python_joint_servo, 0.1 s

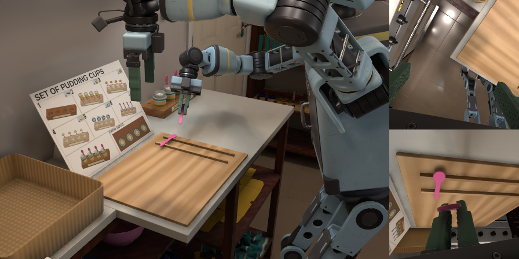R joints 60 42 -43 92 89 -79 121, 506 -186 968, 4 62 -78, -100 -3 -8, 9. L joints -24 142 41 75 129 -91 20, 507 362 1255, 0 0 -100, 0 -100 0, 110. Torso joints 493. Base. Camera 290 1198 1560, 11 -90 -43, -99 -13 2
right.servo_j([1.051, 0.735, -0.756, 1.608, 1.562, -1.383, 2.105])
right.gripper.move(0.009)
left.servo_j([-0.426, 2.474, 0.712, 1.307, 2.260, -1.595, 0.341])
left.gripper.move(0.110)
torso.move(0.493)
base.move(0.000, 0.000, 0.000)

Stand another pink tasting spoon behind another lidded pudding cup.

right.servo_j([1.171, 0.721, -0.799, 1.503, 1.552, -1.541, 1.984])
right.gripper.move(0.000)
